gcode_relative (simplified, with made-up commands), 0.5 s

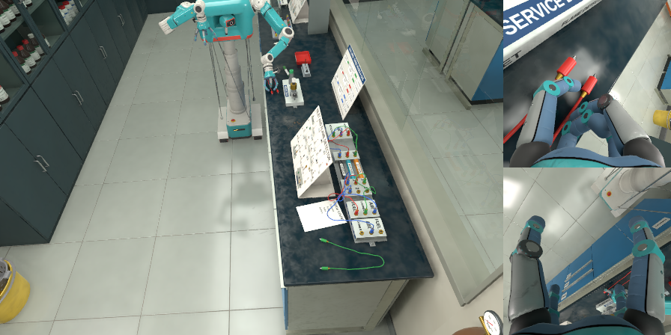R 401 -120 1176, 0 0 -100, 0 100 0, 126, tips 0 -73 123, 72 0 123, 0 72 123, -72 0 123. L 631 308 871, 70 6 -71, 70 8 71, 0, tips 0 -18 96, 20 0 123, 0 17 68, -20 0 123. Base. Camera 2585 220 2226, -67 -4 -74, 3 100 -8

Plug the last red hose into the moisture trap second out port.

T2 G91 G1 X1.1 Y-0.4 Z-10.0 A0.1 B-0.2 C0.0 S0.0
T2 M100 (index) -1.1 0.0 0.9
